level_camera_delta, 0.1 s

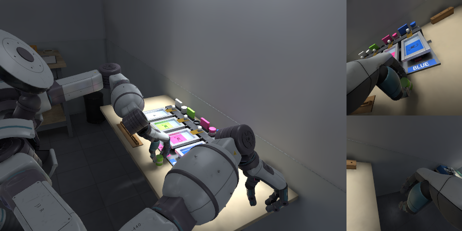R 299 581 546, 0 100 0, 97 0 -23, 26, tips 21 35 153, 34 81 154, 9 81 154. L -37 709 929, 0 100 0, -72 0 -70, 34, tips 22 -30 153, 30 -85 155, 6 -84 155. Base. Camera 1616, 2 46 89, 100 -4 0

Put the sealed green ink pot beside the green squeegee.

R500500500500500500501t500500500i500500500m500500500 L500500500500500500481t500496500i500506500m500503500 B500500500
